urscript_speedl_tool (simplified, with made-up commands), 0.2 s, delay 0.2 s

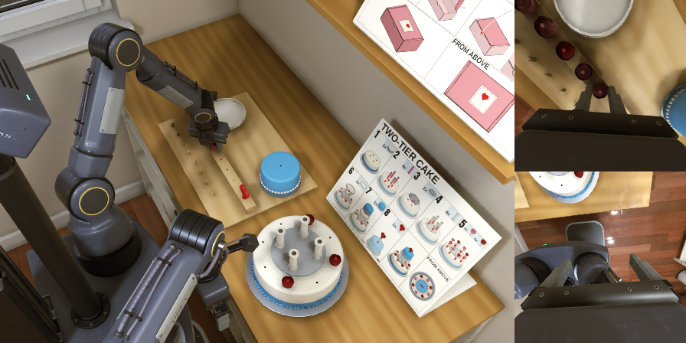R -101 906 416, 0 100 0, 47 0 -88, 110. L -145 1180 1036, 7 97 22, 96 0 -29, 30. Base. Camera 1238, -1 78 62, 100 1 0

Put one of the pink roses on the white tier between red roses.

right: speedl(in_tool([0.000, 0.000, 0.000, 0.00, 0.00, 0.00]), a=5)
right: rq_move(0)
left: speedl(in_tool([0.000, -0.004, -0.005, 0.00, 0.00, 0.00]), a=5)
left: rq_move(198)
set_base([0.000, 0.000, 0.00])
